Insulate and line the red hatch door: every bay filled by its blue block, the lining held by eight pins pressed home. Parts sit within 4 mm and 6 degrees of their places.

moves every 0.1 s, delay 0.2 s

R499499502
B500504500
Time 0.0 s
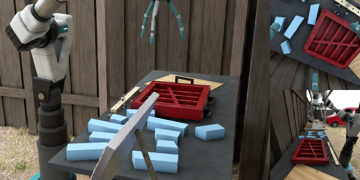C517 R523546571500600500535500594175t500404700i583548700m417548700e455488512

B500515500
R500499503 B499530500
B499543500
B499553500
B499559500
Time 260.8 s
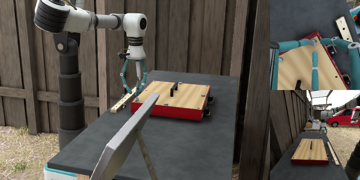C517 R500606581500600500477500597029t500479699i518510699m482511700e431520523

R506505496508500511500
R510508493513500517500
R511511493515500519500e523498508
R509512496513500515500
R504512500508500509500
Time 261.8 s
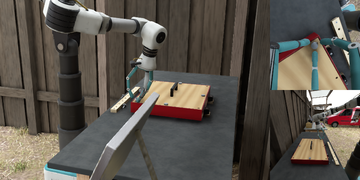C517 R502612580477596518480477595029t500479699i518510699m482510700e439521526

hold
Rt500511501i490494501m511494501
hold
Rt500509500i490494500m510494500
Rt500508498i490495498m510494497
Rt500511497i484492496m516491495
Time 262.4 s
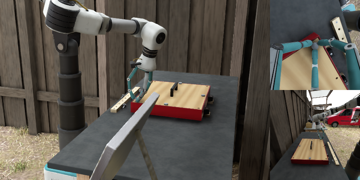C517 R502612580477596518480477595014t500487701i512507701m488507702e439521526

Rt500515495i483491494m519489492
Rt500518494i481490492
Rt500520492i481489492
Rt500521492m518488492
hold
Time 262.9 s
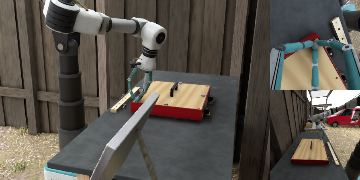C517 R502612580477596518480477595012t500489700i511507702m489507702e439521526

hold
R497499502498500495500
R495498503495500490500
R492498504493500486500
R492497505493500484500
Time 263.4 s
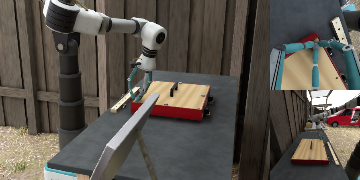C517 R502612580479596517479479595012t500491699i511509702m488509702e437521525

R492498505493500484500
R492498505494500484500
R494498504495500489500
hold
R499499502
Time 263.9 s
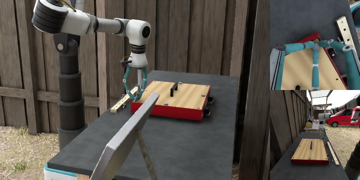C517 R500612581500600508476492597012t500492699i510509702m488509702e427521522

R500500502500500499500
hold
R499499502
hold
R499499501500500499500
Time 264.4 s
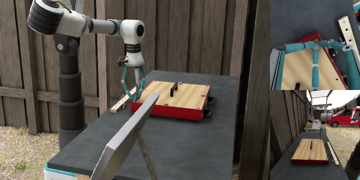C517 R500612581504600506476495597012t500492699i510509702m488509702e426522522

R498499501500500497500
R497500501
R498502501500500497500
R499505501
R499507501
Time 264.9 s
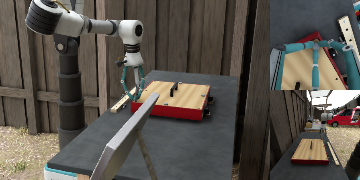C517 R500612581506600507476495597012t500492699i510509702m488509702e424522521

R499508501
hold
R498505502
R498502502
hold
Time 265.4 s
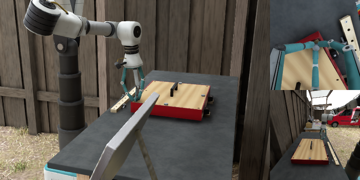C517 R500613581508599507476496597011t500492699i510509702m487509702e424522521

R498501502
hold
hold
Rt500499500i498497499m510493496
Rt500499500i499500500m500500501
Ri500501500m499501500
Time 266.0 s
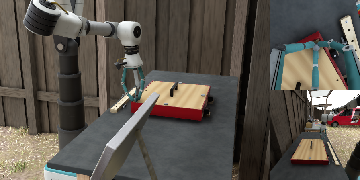C517 R500613581508599507476495597012t500491699i510509702m487509702e424522521

R498501502500500501500t500501500i501501500m498501500
R499496503498500503500t500499500i502501500m498501500
R500489504496500505500t500498500i503502500m498501500
R502484505494500506500t500492500i508503499m496502499
R502482505494500506500t500490500m496502498
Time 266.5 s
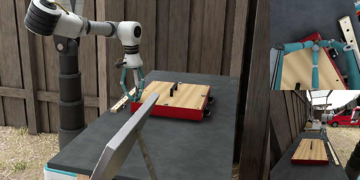C517 R500612581505600505476496597018t500488700i512510702m484510702e425522522

R501486505t500493500i504500499m498501498
Rt500498500i501499499m500499499
Rm501499499
R499498501
hold
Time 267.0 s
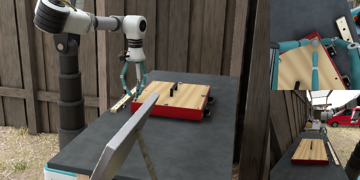C517 R500608582500600500476500597030t500479700i518511700m481511700e431521523

hold
R500500501t500506500i495497500m505497500
Rt500511500i490494500m510494500
R501501502t500504499i494496498m506496498
R501501502t500515495i480488492m519489492
R501501502t500504500i497498500m503498500
R500502502t500507498i491495497m508495497
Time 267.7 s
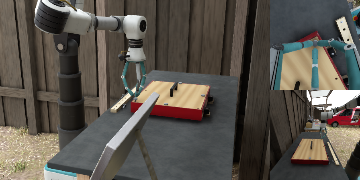C517 R500608582500600500476500597002t500491698i506503697m494503696e431522523

R500504502t500497502i503502502m496502503
R499506501t500502499i496498499m503499499
R499507501t500502500i498499500m502500500
R498507501i497499499m503499499
R498507501t500503499i496498498m505498498
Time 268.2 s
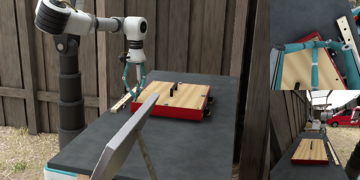C517 R500610582500600500476500597000t500493698i505503698m494503698e431522524

R498509501t500498501i503502502m498501502
R498512501t500498501i503503502m498502502
R498514501t500501500i500501501m501500501
R497514501t500506498i494497499m506497498
Rt500509497i491496498m509495497
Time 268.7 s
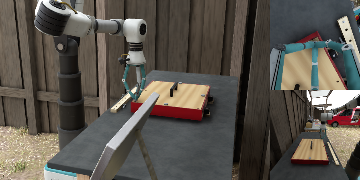C517 R501612582501600500476500597000t500492699i505502697m495502698e431523524

R498506501t500508497i492497497m507496497
R498502501t500506498i495498499m505498499e500497499
Rm505498499
hold
hold
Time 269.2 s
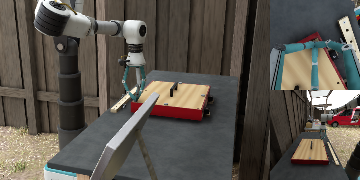C517 R500613582500600500476500597000t500493699i505502697m495502697e431523524

hold
R497497504t500498501i503503502m497503502
R496492508500501501500t500496501i505504502m495503502
R495489515500504501500t500493501i508505502m492505502
R495488523500508501500t500492500i508505501m492505501
R494492531500517502500t500494500
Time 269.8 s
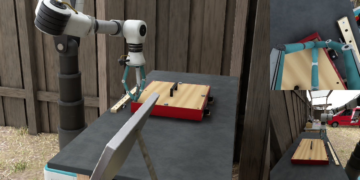C517 R500612583500600500477500597007t500490699i508505699m492505699e432523524

R492496539500527504500
R490501547500538505500
R489505554500546506500
R488507559500551507500
R488509561499554508500
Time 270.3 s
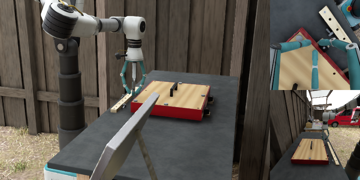C517 R497610596496600501509499600022t500483700i515509700m485509700e440529530

R487510562498555509500e524532532
R487511562497554509500
R487512560496549508500
R487513555496542507500
R489513544497529505500
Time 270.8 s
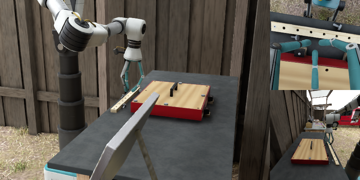C517 R491614621487599505573506568022t500483700i515509700m485509700e450542543

R492512531
R495509518500507501500
hold
hold
hold
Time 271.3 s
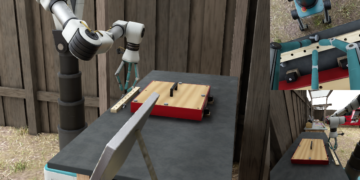C517 R487619635483598507590513541022t500483700i515509700m485509700e453550552

hold
Rm512493498
Rm519489493
Rm518489492
Rm518490491
Rm516491490
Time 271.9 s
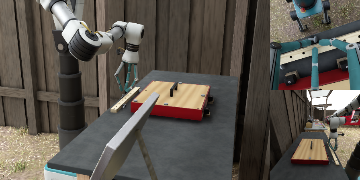C517 R487619635483598507590512541012t500483700i515509700m503498693e452550552

Rm512493491
Rm507496493
Rm505497493
Rm504498493
Rm504498493
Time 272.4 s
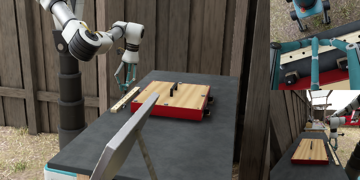C517 R487619635483598507590512541026t500483700i515509700m520489681e452550552

Rm503498493
Rm503498493
Rm503498493
Rm503498493
R498503502m501499497
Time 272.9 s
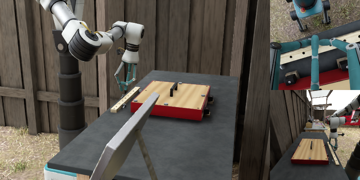C517 R487619635483598507590512541031t500483700i515509700m526485669e452550552

R497509503499498500500m501500497
R496514503499497499500m501500497
R496515503
R496514502m501499498
R497512502
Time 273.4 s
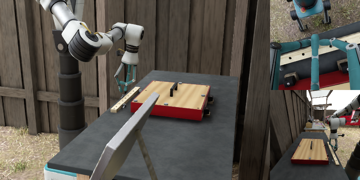C517 R487623636483598506589512543033t500483700i515509700m529484661e452551553

R498509502m500500499
R499505502500500500500
hold
hold
hold
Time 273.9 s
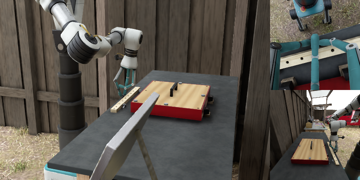C517 R486627636484598506589512543033t500483700i515509700m529483660e451553553

Rt500503501i497498501
hold
Rt500503501i496498500
Rt500505500i495497499
Rt500506499i495497499
Rt500506499i495497499
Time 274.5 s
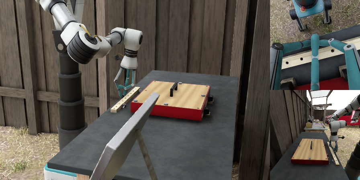C517 R486627636484598506589512543028t500486701i511507700m529483660e451553553

Rt500507498i496496499
Rt500507498i496495499
Rt500507498i496494499
Rt500507498i496492498
Rt500507498i495491497
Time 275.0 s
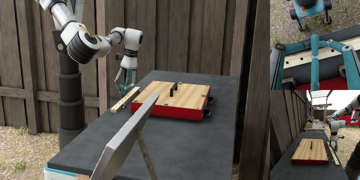C517 R486627636483598506589512543022t500491700i508506701m529483660e451553553

Rt500508498
hold
hold
R498494501
R497486502
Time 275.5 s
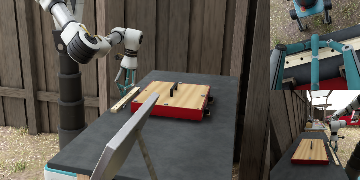C517 R486626636483598506589512543022t500492700i508506701m529483660e451553553

R496473502
R496462503
R497456502
R501456500500499500500
R510465496500497500500
